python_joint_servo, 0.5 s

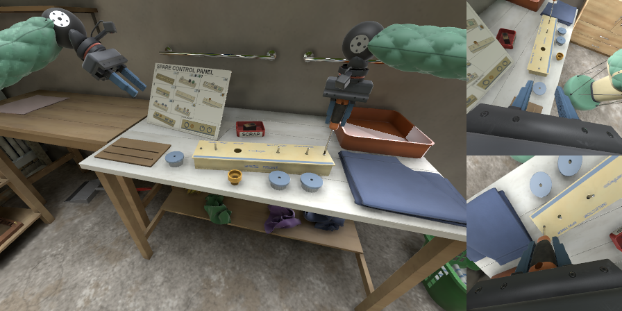R joints 115 54 -101 110 107 -94 78, 707 -268 186, 0 0 -100, 38 92 0, 33. L joints 92 69 -69 105 131 -82 -49, 695 337 272, 0 -71 -71, -100 1 0, 44. Torso joints 445. Base. Camera 147 8 440, 81 6 -59, 8 -100 0
right.servo_j([2.005, 0.944, -1.758, 1.928, 1.859, -1.637, 1.364])
right.gripper.move(0.033)
left.servo_j([1.611, 1.201, -1.212, 1.828, 2.294, -1.432, -0.855])
left.gripper.move(0.044)
torso.move(0.445)
base.move(0.000, 0.000, 0.000)

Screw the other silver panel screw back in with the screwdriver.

right.servo_j([2.066, 0.930, -1.842, 1.921, 1.885, -1.596, 2.343])
right.gripper.move(0.000)
left.servo_j([1.612, 1.201, -1.212, 1.828, 2.294, -1.433, -0.854])
torso.move(0.444)
